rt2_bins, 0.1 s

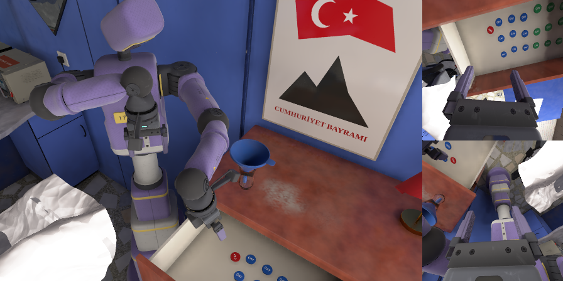R 324 56 409, 0 0 -100, 0 -100 0, 68. L 453 189 263, -12 25 -96, 91 42 0, 68. Camera 882 118 873, -77 12 -63, 16 99 0

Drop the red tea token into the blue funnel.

0 128 128 123 128 128 128 0 127 129 123 128 128 128 0
